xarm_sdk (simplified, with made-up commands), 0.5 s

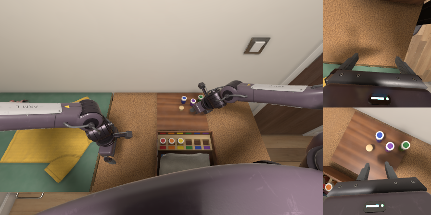R 509 -303 110, 40 14 -91, 32 -95 0, 44. L 371 139 137, 0 0 -100, -97 23 0, 110. Base. Camera 124 -17 799, 53 -12 -84, -23 -97 0
right.set_servo_cartesian([509.3, -302.5, 110.2, -179.8, -25.1, 18.5])
right.set_gripper_position(342)
left.set_servo_cartesian([371.4, 138.9, 136.9, 179.9, -0.1, -103.3])
left.set_gripper_position(850)
base.move(0.0, 0.0, 0.0)

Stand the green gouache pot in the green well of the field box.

right.set_servo_cartesian([552.4, -350.6, 107.2, -180.1, -24.7, -1.5])
left.set_servo_cartesian([371.3, 138.7, 136.9, 179.9, -0.1, -103.3])
base.move(-0.1, 0.1, 0.0)
